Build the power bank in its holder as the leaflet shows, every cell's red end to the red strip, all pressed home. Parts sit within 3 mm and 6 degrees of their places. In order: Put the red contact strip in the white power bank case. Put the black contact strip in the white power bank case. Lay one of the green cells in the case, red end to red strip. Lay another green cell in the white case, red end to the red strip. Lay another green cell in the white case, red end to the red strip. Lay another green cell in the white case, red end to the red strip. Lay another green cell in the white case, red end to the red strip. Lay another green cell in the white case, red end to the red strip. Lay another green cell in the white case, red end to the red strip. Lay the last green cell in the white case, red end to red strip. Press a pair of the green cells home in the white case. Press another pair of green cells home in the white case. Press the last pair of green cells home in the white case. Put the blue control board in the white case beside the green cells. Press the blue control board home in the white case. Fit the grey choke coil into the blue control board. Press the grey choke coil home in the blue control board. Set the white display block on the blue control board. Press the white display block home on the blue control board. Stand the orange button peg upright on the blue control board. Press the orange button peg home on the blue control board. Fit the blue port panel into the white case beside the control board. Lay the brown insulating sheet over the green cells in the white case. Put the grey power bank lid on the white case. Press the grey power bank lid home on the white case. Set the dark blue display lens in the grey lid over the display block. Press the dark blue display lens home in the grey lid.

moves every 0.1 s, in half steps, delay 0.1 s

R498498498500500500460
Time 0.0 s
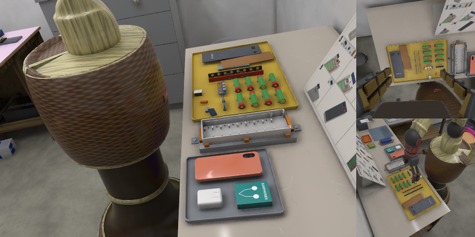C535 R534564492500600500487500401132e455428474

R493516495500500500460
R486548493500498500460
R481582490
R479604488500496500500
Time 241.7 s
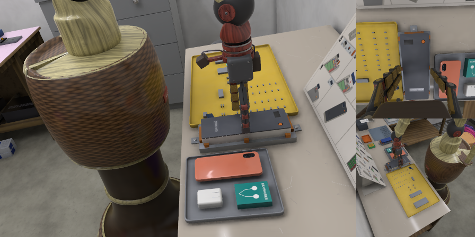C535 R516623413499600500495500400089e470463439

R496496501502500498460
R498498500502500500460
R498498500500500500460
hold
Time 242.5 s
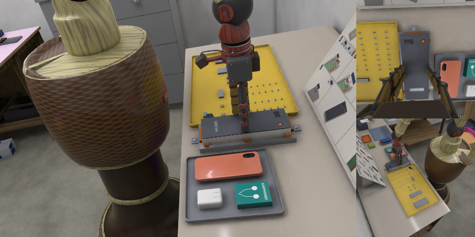C535 R515623413500600500495500400062e470463439

R498498500500500500460
R498498500500500500460
R498496500500500500461
hold
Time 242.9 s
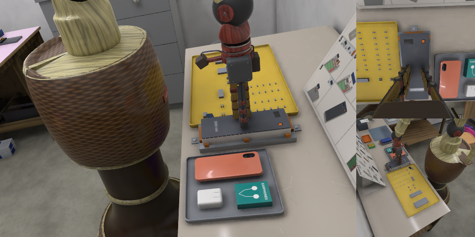C535 R515623413499600500495500400021e470463439

hold
hold
hold
hold
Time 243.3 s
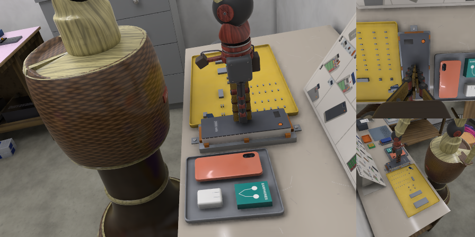C535 R515623413499600500495500400000e470463439

R498498502
R498502502
R498510500
R498522500
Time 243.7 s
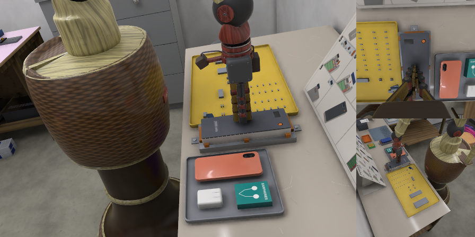C535 R515624413499600500495500400000e470464439

R498530500
R496530501
hold
R498516500
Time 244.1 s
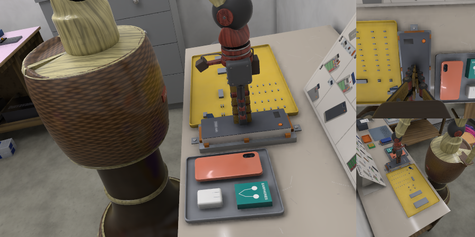C535 R515625413500600500495500400000e472465438

R498502500
R500498500
hold
hold
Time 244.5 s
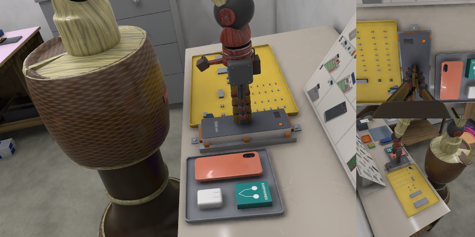C535 R516625413499600501495501400000e471464438

hold
R494486499
R488472503500504498519
R477464518500522498500
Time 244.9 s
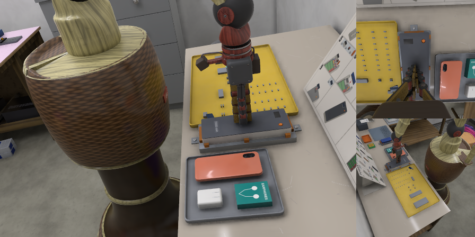C535 R515622413500600500494500400000e469462439

R463466535498544500500
R456478549498570500500
R453490554498590500500
R451498554500598502500
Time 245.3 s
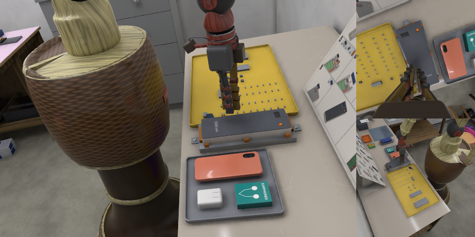C535 R506618422500600498448499414014e462456446

R453502554500600502500
R452512552500598502500
R454522550500590502500
R468534532502558500500
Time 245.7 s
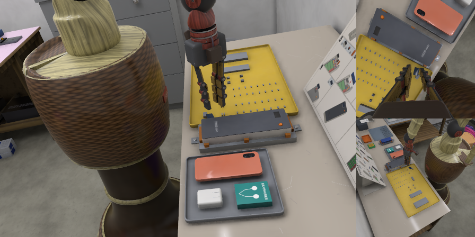C535 R496621434498600499405497469025e459456451

R485540516502524500500
R497526503
R498508500500502500500
R498496498
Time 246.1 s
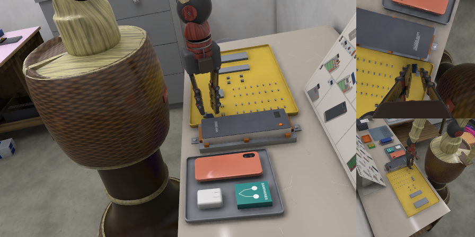C535 R495627435498600499402497479025e462459450

R496494501500500500500
R498496500
R500500500
R502514498502500500500
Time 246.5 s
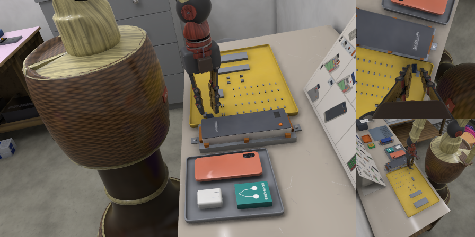C535 R495626436498600499402497479025e462459450

R504526499
R502528500
R500518500500502498500
R498510500
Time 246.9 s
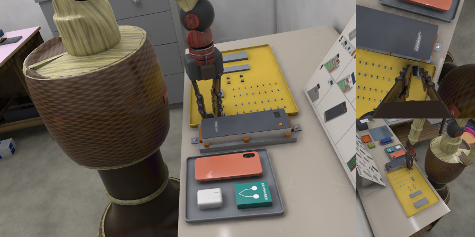C535 R496632435498600500402498480025e466464448

R498504500
hold
R498498498
hold
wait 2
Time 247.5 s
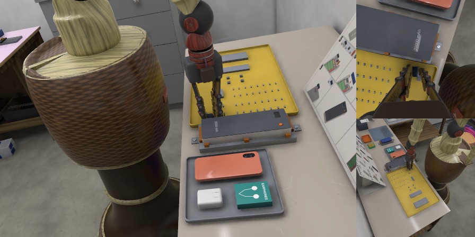C535 R495633435498600500402498480025e467464448

hold
R498498500500500500492
hold
hold
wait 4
